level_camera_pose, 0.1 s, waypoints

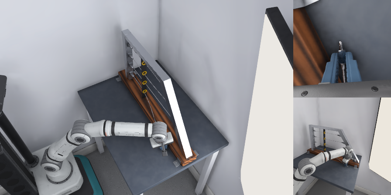R 83 1304 731, 14 98 16, -95 18 -25, 12. Base. Camera 1322, 0 77 64, 100 1 0
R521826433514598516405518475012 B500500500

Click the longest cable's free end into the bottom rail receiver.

R521823433522596515407525475000
